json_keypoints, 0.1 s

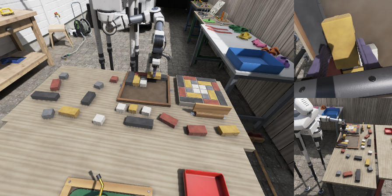R 491 375 886, 1 -2 -100, 100 -1 1, 49. Base. Camera 1328 365 1405, -74 -2 -68, -9 99 6
{"arm": {"points": [490.6, 377.1, 1006.2, 457.1, 375.2, 886.0, 525.9, 374.7, 886.5]}, "base": [0.0, 0.0, 0.000]}

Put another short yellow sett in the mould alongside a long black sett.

{"arm": {"points": [491.1, 377.7, 1006.0, 462.4, 376.6, 885.8, 521.3, 376.1, 886.2]}, "base": [-0.2, 0.1, 0.000]}
